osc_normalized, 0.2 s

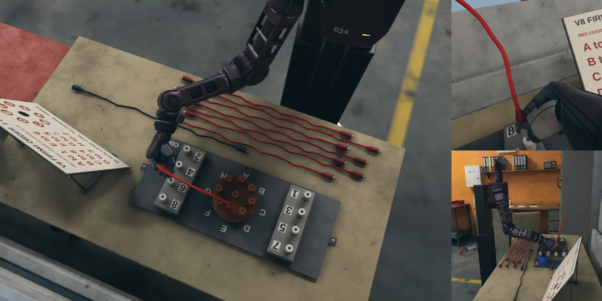R 490 -418 127, 60 54 -59, 69 -72 4, 4, tips 13 27 104, 13 50 105, 5 38 53, -8 36 48, -18 35 43. Base. Camera 854 -160 1178, -40 -10 -91, -22 98 -1

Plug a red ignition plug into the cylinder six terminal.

[0.000, -0.002, -0.068, -0.008, -0.075, -0.005, 1.00, 0.000, 0.000, 0.000, 0.000, 0.000, 0.000, 0.000, 0.000, 0.000, 0.000, 0.000, 0.000, 0.000, 0.000, 0.000, 0.000, 0.000, 0.000]
